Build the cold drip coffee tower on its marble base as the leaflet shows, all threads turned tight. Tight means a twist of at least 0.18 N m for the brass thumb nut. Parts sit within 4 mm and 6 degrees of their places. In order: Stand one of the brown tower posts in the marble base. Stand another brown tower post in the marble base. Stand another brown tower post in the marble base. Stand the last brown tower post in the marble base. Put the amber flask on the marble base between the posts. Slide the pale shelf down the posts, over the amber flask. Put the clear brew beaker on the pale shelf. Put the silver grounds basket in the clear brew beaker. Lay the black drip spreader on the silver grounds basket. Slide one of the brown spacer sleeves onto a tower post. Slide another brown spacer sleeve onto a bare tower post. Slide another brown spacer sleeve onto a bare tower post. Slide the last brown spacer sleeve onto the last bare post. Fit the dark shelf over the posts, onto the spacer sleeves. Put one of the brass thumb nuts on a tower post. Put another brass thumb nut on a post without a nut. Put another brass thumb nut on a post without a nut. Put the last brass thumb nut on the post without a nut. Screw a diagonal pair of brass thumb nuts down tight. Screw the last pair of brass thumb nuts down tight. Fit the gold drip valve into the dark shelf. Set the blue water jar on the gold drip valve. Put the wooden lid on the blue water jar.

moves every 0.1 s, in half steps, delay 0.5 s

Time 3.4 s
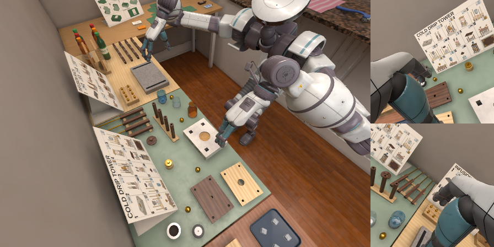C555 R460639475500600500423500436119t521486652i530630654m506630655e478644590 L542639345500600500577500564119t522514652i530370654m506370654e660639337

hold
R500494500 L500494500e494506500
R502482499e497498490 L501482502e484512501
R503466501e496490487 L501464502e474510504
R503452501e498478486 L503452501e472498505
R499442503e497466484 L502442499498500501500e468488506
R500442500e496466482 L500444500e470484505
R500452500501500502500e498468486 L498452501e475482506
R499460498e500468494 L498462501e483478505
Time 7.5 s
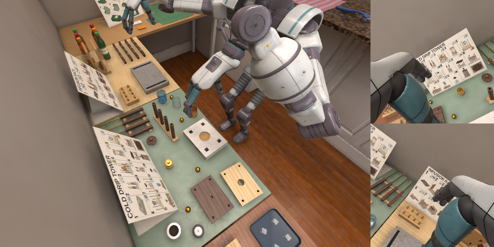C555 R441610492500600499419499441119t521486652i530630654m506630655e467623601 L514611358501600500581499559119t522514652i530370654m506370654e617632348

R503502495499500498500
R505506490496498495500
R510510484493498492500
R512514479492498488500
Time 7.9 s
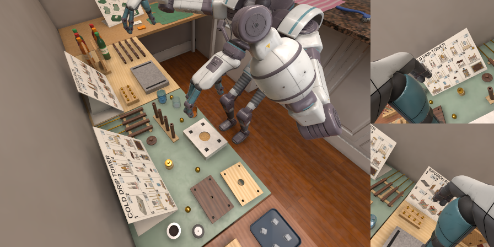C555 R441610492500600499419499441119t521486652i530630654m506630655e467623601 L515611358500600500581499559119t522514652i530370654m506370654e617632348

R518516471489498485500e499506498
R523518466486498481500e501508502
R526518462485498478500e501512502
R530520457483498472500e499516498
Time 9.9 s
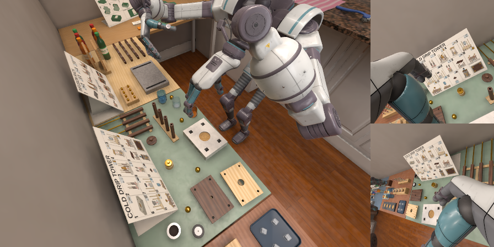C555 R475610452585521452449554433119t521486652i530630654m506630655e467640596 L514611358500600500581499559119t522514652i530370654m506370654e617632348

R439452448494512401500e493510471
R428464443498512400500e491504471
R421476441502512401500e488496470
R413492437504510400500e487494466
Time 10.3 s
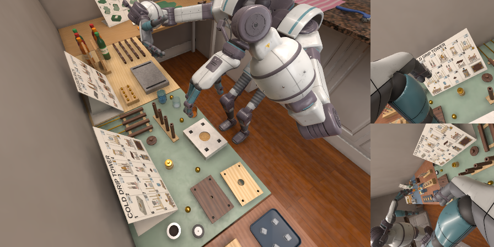C555 R472596443575464445483570431119t521486652i530630654m506630654e467645593 L514611358501600500581499559119t522514652i530370654m506370654e617632348

R411514436508510399500e487494466
R408534435512512398500e487490466
R412556435514512399500e487488466
R421568435517512402500e487488460
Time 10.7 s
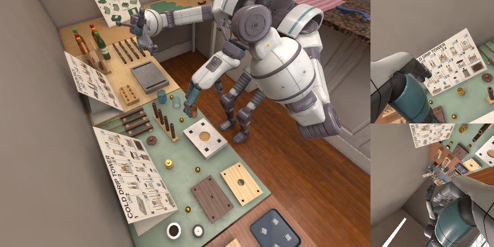C555 R458585432532425442525566429119t521486652i530630654m506630654e466647588 L514611358501600500581499559119t522514652i530370654m506370654e617632348

R434580437520510405500e487484460
R450582440522510409500e487478460
R467582443521510414500e485472461
R484584442525510412500e485470452
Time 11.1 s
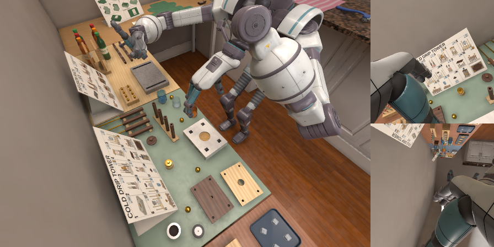C555 R438589418475427437559540430119t521486652i530630654m506630654e463646580 L514611358501600500581499559119t522514652i530370654m506370654e617632348

R503578442527508418500e485468446
R522564451528506428500e487462452
R539556456528504435500e487458452
R553546462529502440500e489458451
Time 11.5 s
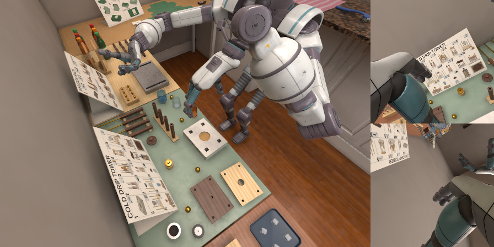C555 R424605406436462433569509429119t521486652i530630654m506630654e461644572 L514611358501600500581499559119t522514652i530370654m506370654e617632348

R563544467531500444500
R571538473534498447500
R574536481534496449500
R576532489535496451500e495454458
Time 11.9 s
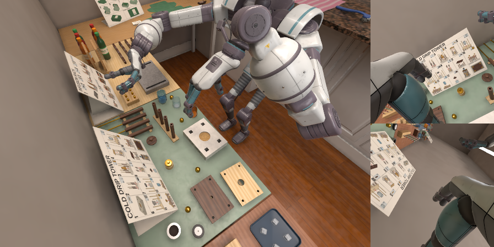C555 R425622395426513434564485425119t521486652i530630654m506630654e458639563 L514611358501600500581499559119t522514652i530370654m506370654e617632348

R569528499534498454500e496458461
R559522509536500455500e498460461
R541518518537504457500e499466465
R523510526537508457500e500462473
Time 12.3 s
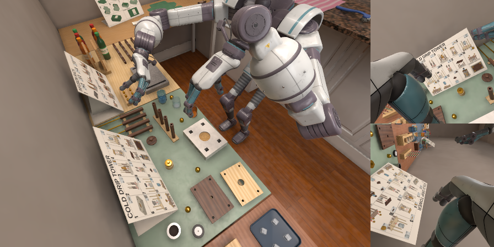C555 R438633390438553442557480421119t521486652i530630654m506630654e457631553 L514611358501600500581499559119t522514652i530370654m506370654e617632348

R497506537535512458500
R471498543534516460500
R453492544530520463500
R445490545525522467500
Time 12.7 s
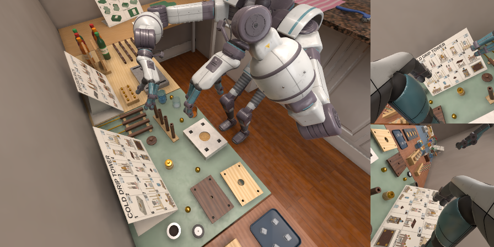C555 R453640391460581458552482416119t521486652i530630654m506630654e456623546 L515611358501600500581499559119t522514652i530370654m506370654e617632348

R444488543520522471500
R448488542517520476500
R453488538514518479500
R461490535513514481500
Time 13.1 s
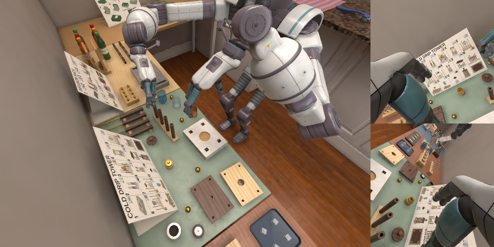C555 R452641399482597481540490409119t521486652i530630654m506630654e456617541 L515611358500600500581499559119t522514652i530370654m506370654e617632348

R468492531512512484500
R472492525508510487500
R477492520507508489500
R483494518506506492500
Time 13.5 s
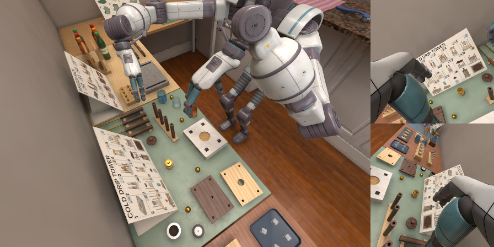C555 R443639408500600496526496403119t521486652i530630654m506630654e456615541 L514611358500600500581499559119t522514652i530370654m506370654e617632348

R489496512505506494500
R494498508503504497500
hold
hold
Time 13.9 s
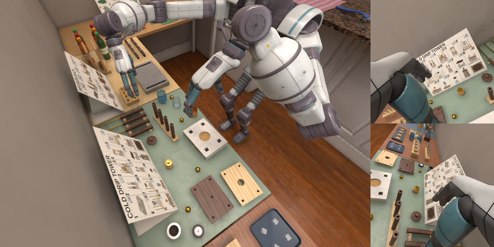C555 R437637415511599503518501402119t521486652i530630654m506630654e456614541 L514611358500600500581499559119t522514652i530370654m506370654e617632348

hold
R498538482499492498500t500503501i500497501m500497500 L522532483497514505500e572504490
R497576465499486498500t500506501i500494501m500493500 L542566468497526511500e637524488
R498604454501484496500t500509501i500491501m500490500 L560588452498534515500
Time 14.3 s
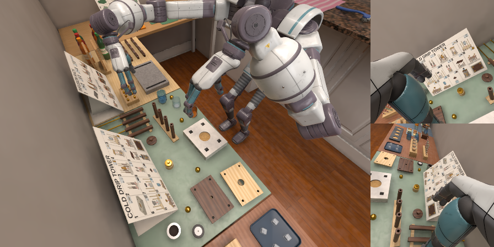C555 R435636417515599505515503401119t521486652i530630654m506630654e456613541 L514611358500600500581499559119t522514652i530370654m506370654e617632348

R500596452499482498500t500510501i500490500m500489500 L560588450501534516500
R495600458499482498500t500510500i500490500m500489500e509542443 L559588454498534515500
R494600460499482498500t500511500i500490500m500489500 L554586460498534515500
R494596460499484498500t500510500i500490500m500489500 L556586459498536515500
R497598457499484498500t500510500i500489500m500489500 L557586455498536515500
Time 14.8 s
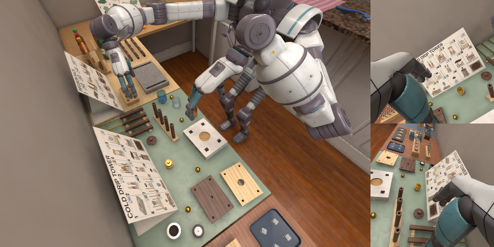C555 R434644414516599505519502402117t522489653i530626655m506627654e456617537 L518616355498600498585503552119t522514652i530370654m506370654e629634346

R496596455499484498500t500511500i500489500m500489500 L558588452498534515500e633476536
R496598455499482498500t500510500i500489500m500489500 L556588453499534517500
R497598457499482498500t500509500i500489500m500489500 L556586453498534515500
R498592461500484500500t500509500i500489500m500489500e540522408 L555586453498534515500
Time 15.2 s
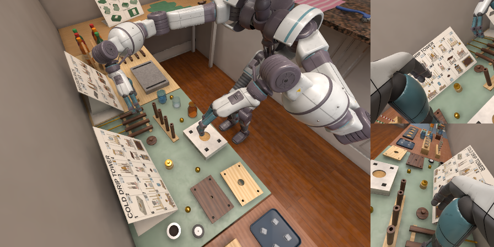C555 R434663405517598507531501405090t522502653i530613655m506613654e458625526 L529634346487599499594513530119t522514652i530370654m506370654e658642349

R498562475500490500500t500509500i500494500m500490500 L555586453498534515500
Rt500509500i500494500m500495500 L553582456498532515500
R498500501t500501500m500499500 L535554472499520509500
Rt501511498i500488498m500495499 L513520489
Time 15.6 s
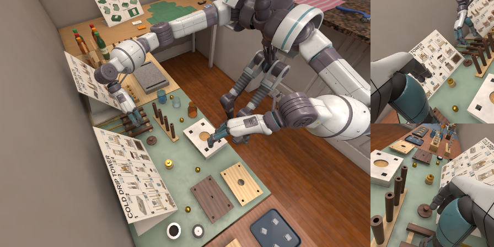C555 R433682397519598509542500409064t522515653i530599655m506599655e464634510 L540650338477597501597523506119t522514652i530370654m506370654e683638356

Rt500501500i500498500m500499500 L500500500
Rt500503500i500499500m500499500
Ri500504501
R500514500i500502500
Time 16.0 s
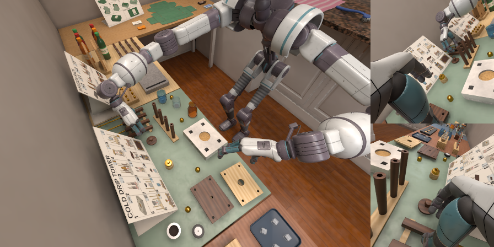C555 R433696391519598510549499413042t522526654i530589655m506587655e470638498 L550667329468594506593533483119t522514652i530370654m506370654e695634361

R496538501
R495556504
R496558501500502500500
R500542500
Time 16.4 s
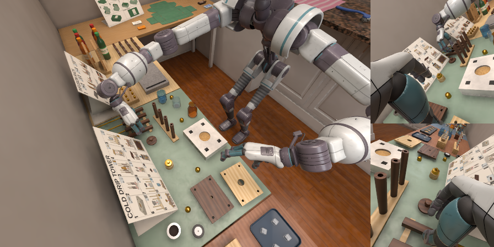C555 R433695392519598510549499413034t522530653i530583655m506585654e470638498 L552670328467594507592534480119t522514652i530370654m506370654e695635361

R500520500
R500504500501500502500
Rt499500500
Rt499504500i500497500m500497500
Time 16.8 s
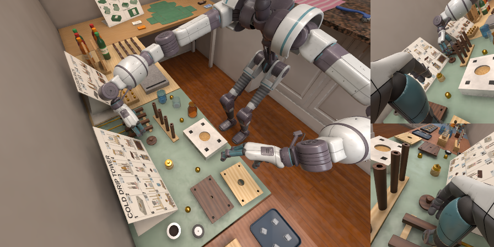C555 R432701392519598510549499413035t522530653i530585655m506586654e471640496 L552670328467594507592534480119t522514652i530370654m506370654e695635361

Rt500505500i500495500m500495500
Rt500505500
Rt500504500i500495500m500495500
Rt500504500i500495500m500495500
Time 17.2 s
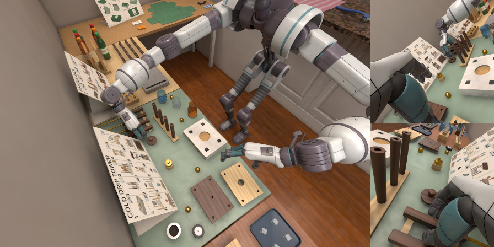C555 R432707392519598510548499412034t522531653i530585655m506586654e472643496 L552670328467594507592534480119t522514652i530370654m506370654e695635361

Rt500504500i500495500m500495500
Rt500504500i500495500m500495500
Rt500504500i500495500m500495500
Rt500501500i500499500m500499500
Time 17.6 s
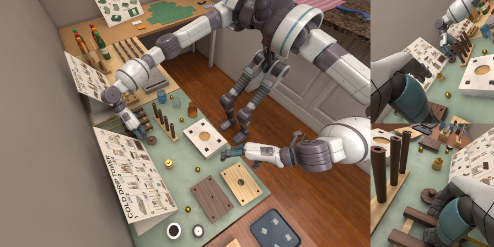C555 R432707392518598510548500412026t522535653i530581655m506581654e472643496 L552670328467594507592534480119t522514652i530370654m506370654e695635361

Rt500507498i500496499m500499499
Rt501514496i500492497m500497498
Rt502518494i500489496m500495497
Rt501516495
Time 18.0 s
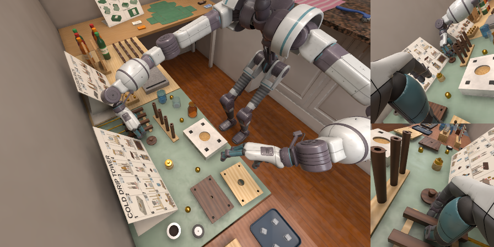C555 R432707392518598510548500412016t522539653i530576655m506576655e472643496 L552670328467594507592534480119t522514652i530370654m506370654e695635361

Rt501517495i500488496m500493498
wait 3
R503460503
R508420506499500503500e471468543
R516388512495500506500e458456568
R525386519494498508500
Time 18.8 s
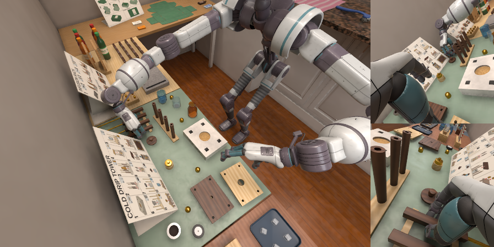C555 R432707392518598510548500412013t522541653i530574655m506575655e472643496 L552670328467594507592534480119t522514652i530370654m506370654e695635361

R530386522494498506500
R529384520495500506500
R529388518495500506500e478452555
R528388516494498508500
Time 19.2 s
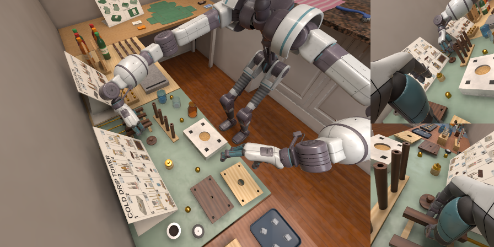C555 R433697392517598509548500412013t522541653i530574655m506575655e470640499 L552670327467594507592534480119t522514652i530370654m506370654e695635361

R536400514492498509500
R545412509491498511500
R557430501490498516500
R567446493488498521500e491474537
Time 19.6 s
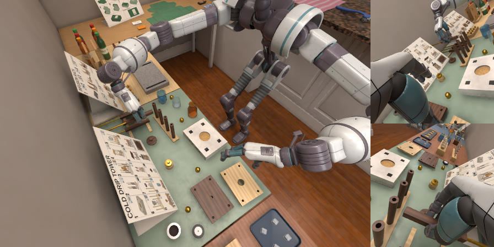C555 R438675396511599506549500413013t522541653i530574655m506575655e462633514 L552670328467594507592534480119t522514652i530370654m506370654e695635361

R584466482484498524500e492478536
R595478474482498529500
R602492470481496531500
R604498469479496532500
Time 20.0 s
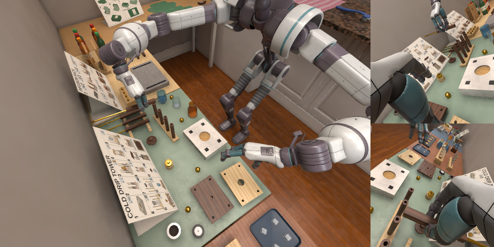C555 R446655399503600500550499413013t522541653i530574654m506575655e459624523 L552670328467594507592534480119t522514652i530370654m506370654e695635361

R605502467479496532500e500492500
R607502466479496532500e502488487
R607502466479496532500e504492478
R607504466479496532500e506500467
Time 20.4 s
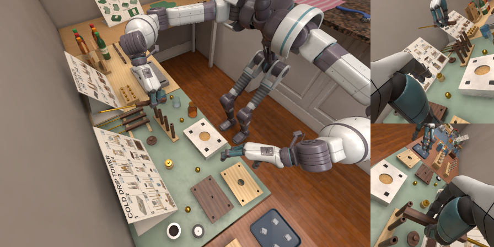C555 R462649395484598490551499414013t522541653i530574654m506575655e457620530 L552670328467594507592534480119t522514652i530370654m506370654e695635361

R605506467479496534500e509504455
R604506465479496534500e512510444
R604506465479496534500e517516434
R604504465479496534500e519520429
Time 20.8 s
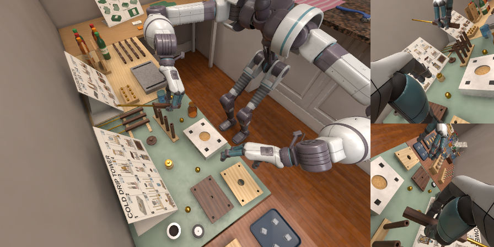C555 R482649388463590476553499415013t522541653i530574655m506575655e457618530 L552670328467594507592534480119t522514652i530370654m506370654e695635361

R604504465479496534500e529522418
R600510466479496534500e534526414
R592514465479498534500e536528415
R578528467481498531500e537534423
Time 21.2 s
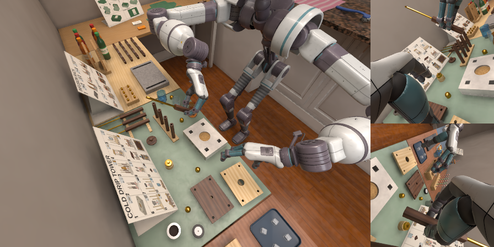C555 R502650380445575463555499417013t522541653i530574655m506575655e459618521 L552670328467594507592534480119t522514652i530370654m506370654e695635361

R557542467484498528500e533540439
R537554470484496524500e529546457
R512570471488498521500e520554477
R492584473489498518500t502517494i499489496m501493496e513562494
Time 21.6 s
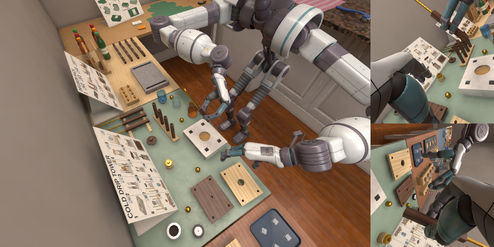C555 R522650373431554452557500418013t522541653i530574655m506575655e465623505 L552670328467594507592534480119t522514652i530370654m506370654e695635361

R473596473490498516500e510566505
R464604473492498513500e508568512
R466604479495498510500e509564514
R474592485496498508500e510556512
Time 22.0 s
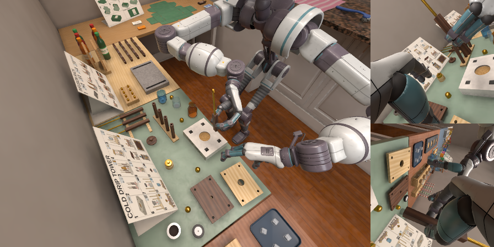C555 R532658366424535446558501419013t522541653i530574655m506575655e471630492 L552670328467594507592534480119t522514652i530370654m506370654e695635361

R485558492
hold
hold
hold
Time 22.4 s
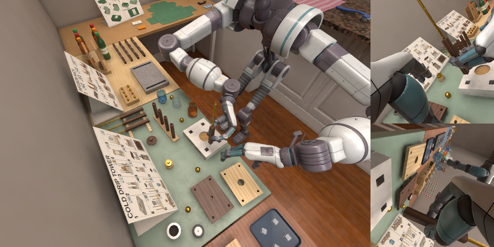C555 R527676360421524443559501419013t522541653i530574654m506574654e474643492 L552670328467594507592534480119t522514652i530370654m506370654e695635361

hold
R497502499498502501500
R497502499497504499500
R498508501497504499500
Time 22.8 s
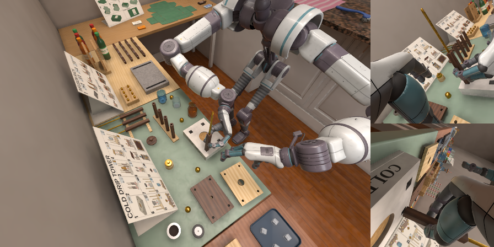C555 R524686359421521443559502419013t522541653i530574654m506574654e476651493 L552670328467594507592534480119t522514652i530370654m506370654e695635361

R500510500
hold
hold
hold
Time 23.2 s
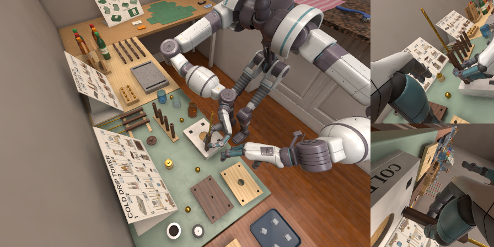C555 R524686359420520443558501419013t522541653i530574654m506574654e476651493 L552670328467594507592534480119t522514652i530370654m506370654e695635361

R500516500
R500532500
R501538502e507518502
R500528500m500494498
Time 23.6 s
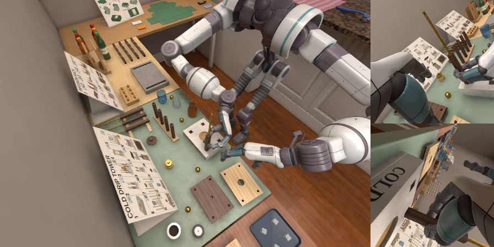C555 R524688359420521444557500418013t522541653i530574654m506574654e476653493 L552670328467594507592534480119t522514652i530370654m506370654e695635361

R500514500
hold
hold
hold
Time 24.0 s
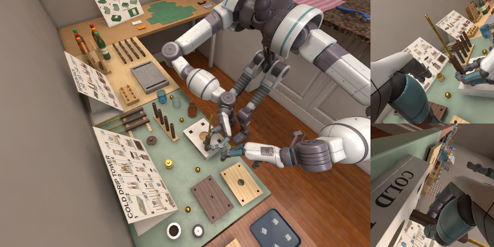C555 R524692359420521444557500418013t522541653i530574654m506574654e477656494 L552670328467594507592534480119t522514652i530370654m506370654e695635361

Rt501509498i500494498m500497499
Rt501500500i500499500m500499500
Rt500499500i500501500m500501500
hold
Rt500500499i500501500m500501500
Rt500499500i500501500m500501500
Rt500495500i500505500m500506500
Rt500491501i500511500m500509500
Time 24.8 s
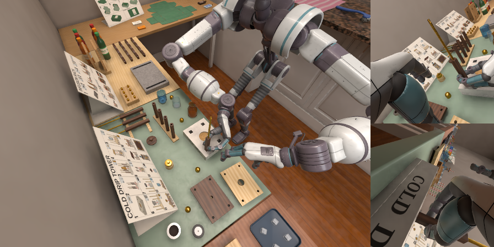C555 R524694359420520444557500418015t522539653i530574655m506575654e478657494 L552670328467594507592534480119t522514652i530370654m506370654e695635361

Rt500493500i500509500m500508500
Ri500505500
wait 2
R513488508
R537464524
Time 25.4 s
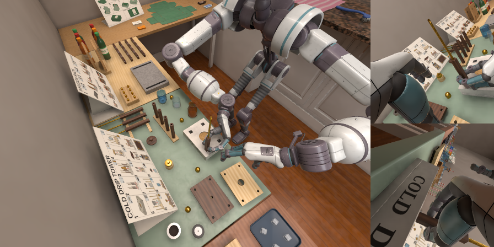C555 R524694359420520444557500418026t522534653i530580655m506581654e478657494 L552670328467594507592534480119t522514652i530370654m506370654e695635361

R551436541505500494500m500501500e494472494
R547414548510502484500e486452494
R532406547514502479500e479442500
R518414543515502474500e479444507
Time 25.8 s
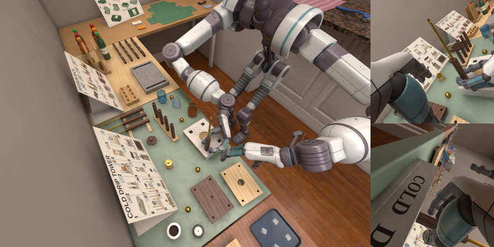C555 R524694359420520444557500418034t522531653i530585655m506585654e478657494 L552670328467594507592534480119t522514652i530370654m506370654e695635361

R496426539517504474500e473446521
R472440538518504471500e468450537
R455458535518504471500e466456551
R448476527515502474500e469468554
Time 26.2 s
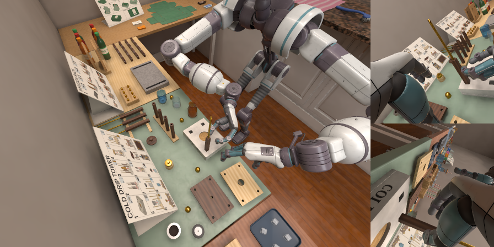C555 R533682367421528445557500418035t522530653i530585655m506586654e476652493 L552670328467594507592534480119t522514652i530370654m506370654e695635361

R446484521512502477500e473474553
R447492519512502479500
R437490520514502477500
R420492525518502471500
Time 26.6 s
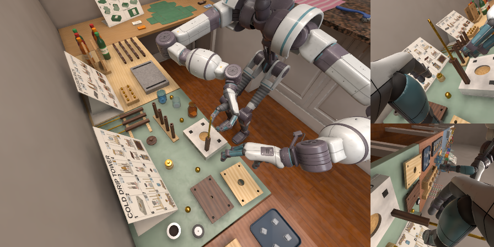C555 R531669375427548450556499417035t522530653i530585655m506586654e471642497 L552670328467594507592534480119t522514652i530370654m506370654e695635361

R403494531521502466500
R397494533520504464500
R395496531520504464500e481464571
R396494529520502464500
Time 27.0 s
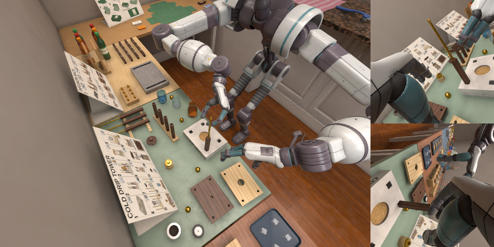C555 R521667380435562456555499417035t522530653i530585655m506586654e465636508 L552670328467594507592534480119t522514652i530370654m506370654e695635361

R394496529522502464500
R395498531522502464500
R394500529521502466500
R393506527521502466500
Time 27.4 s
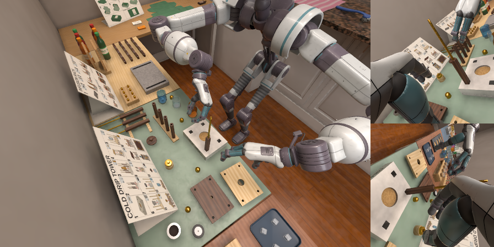C555 R503666386450580467553498415035t522530653i530585655m506586654e460630522 L552670328467594507592534480119t522514652i530370654m506370654e695635361

R395516525519504469500
R395524520518504471500
R398536515516502476500e504516478
R401546510514502479500
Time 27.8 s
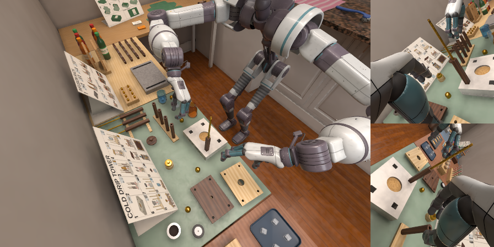C555 R483666393471594480552498415035t522530653i530585655m506586654e457626533 L552670328467594507592534480119t522514652i530370654m506370654e695635361

R400552509513502481500
R399560507512502484500
R399564505512502486500
R398566503512502486500
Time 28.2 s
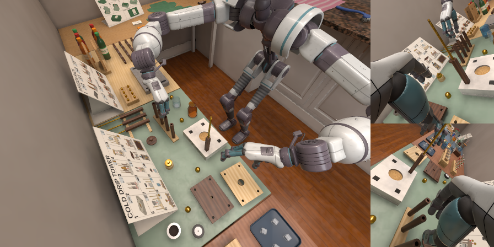C555 R463669398492599493550498414035t522530653i530585655m506586654e457629534 L552670328467594507592534480119t522514652i530370654m506370654e695635361

R408560502510502486500e523506415
R425550503508502491500
R438538503506500494500
R446534502506500494500
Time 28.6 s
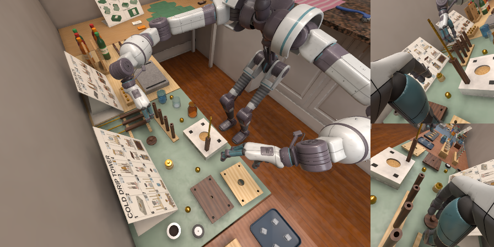C555 R444680400506600501549498413035t522530653i530585655m506586654e459634527 L552670328467594507592534480119t522514652i530370654m506370654e695635361

R465524501
R485512498504500501500
hold
hold
